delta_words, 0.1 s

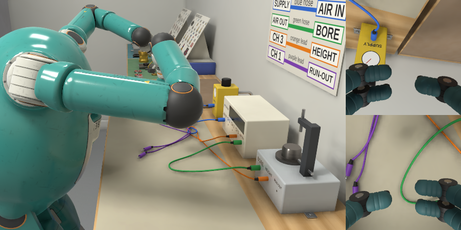R 13 382 1014, 16 98 13, 91 -9 -42, 23, tips 0 -21 130, 12 20 130, -12 20 130. L 40 339 1441, 66 67 32, -41 -4 91, 23, tips 0 20 129, 12 -20 131, -12 -19 130. Base. Camera 512, 1 34 94, 100 -2 0

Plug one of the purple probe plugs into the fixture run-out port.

R left 29 away 21 tipnear 2 cw 12 tipleft 7 open 1t500499500i500500500m500500500 L down 1 tipaway 0t500501500i500500500m500500500 B500500500
